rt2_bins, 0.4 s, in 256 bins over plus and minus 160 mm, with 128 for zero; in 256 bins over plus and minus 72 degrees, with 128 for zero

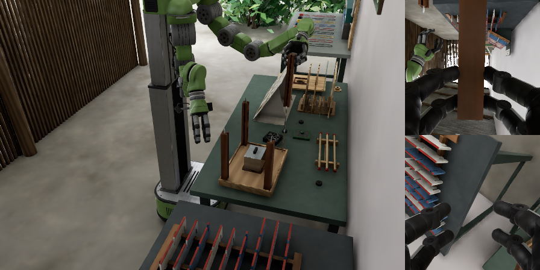R 330 -666 353, 27 -51 -82, -39 72 -57, 46, tips 18 -31 147, 18 31 147, -18 31 147, -18 -31 147. L 590 -196 515, -11 -95 -30, 99 -11 0, 21, tips 19 17 146, 18 -20 146, -18 -19 146, -18 17 146. Base. Camera 726 -1720 1085, -30 79 -54, 94 33 -4

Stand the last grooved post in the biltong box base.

0 128 128 128 128 128 128 162 128 128 128 128 128 128 128 128 128 128 128 128 129 128 118 128 128 128 242 128 128 128 128 128 128 129 127 129 128 128 128 128 128 128
